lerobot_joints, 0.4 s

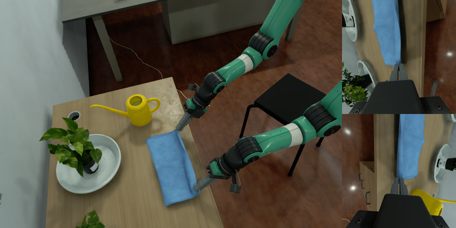R joints -21 24 64 -11 -51 -65, 509 -39 794, 61 8 -79, 79 -2 61, 3. L joints 4 17 74 3 -51 -96, 511 226 794, 64 0 -76, -76 0 -64, 3. Torso joints 294. Base. Camera 597 574 1681, -6 -61 -79, -97 23 -10
{"right_j1.pos": -21.3, "right_j2.pos": 23.8, "right_j3.pos": 64.3, "right_j4.pos": -10.6, "right_j5.pos": -51.1, "right_j6.pos": -65.2, "right_grip.pos": 3, "left_j1.pos": 4.2, "left_j2.pos": 16.9, "left_j3.pos": 74.0, "left_j4.pos": 3.5, "left_j5.pos": -50.9, "left_j6.pos": -95.5, "left_grip.pos": 4, "t1.pos": 294.2, "forward.pos": 0.0, "left.pos": 0.0, "turn_left.pos": 0.0}

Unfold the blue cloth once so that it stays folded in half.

{"right_j1.pos": -21.8, "right_j2.pos": 23.5, "right_j3.pos": 62.1, "right_j4.pos": -10.6, "right_j5.pos": -50.9, "right_j6.pos": -64.5, "right_grip.pos": 7, "left_j1.pos": 4.2, "left_j2.pos": 16.1, "left_j3.pos": 72.8, "left_j4.pos": 3.0, "left_j5.pos": -50.9, "left_j6.pos": -95.5, "left_grip.pos": 0, "t1.pos": 294.2, "forward.pos": -0.1, "left.pos": 0.1, "turn_left.pos": 0.0}
